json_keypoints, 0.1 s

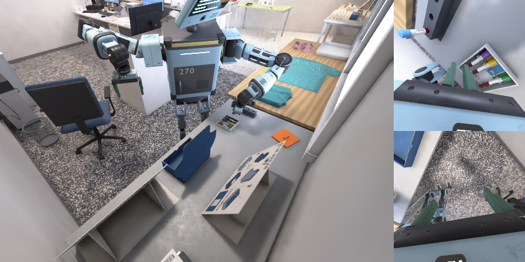R 298 -384 346, 0 0 -100, -1 -100 0, 110. L 244 250 86, -49 -2 -87, 81 -39 -44, 18. Base. Camera 1165 -195 860, -70 13 -70, 19 98 -1
{"right": {"points": [298.6, -384.2, 466.3, 298.9, -319.2, 346.3, 298.0, -449.2, 346.3]}, "left": {"points": [302.8, 252.7, 190.7, 259.5, 242.7, 77.7, 229.2, 257.3, 94.2]}, "base": [0.0, 0.0, 0.000]}

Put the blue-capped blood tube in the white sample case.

{"right": {"points": [298.2, -384.0, 467.2, 298.7, -318.9, 347.3, 297.9, -448.9, 347.2]}, "left": {"points": [302.4, 241.6, 192.3, 259.0, 256.6, 78.6, 216.8, 259.1, 106.3]}}
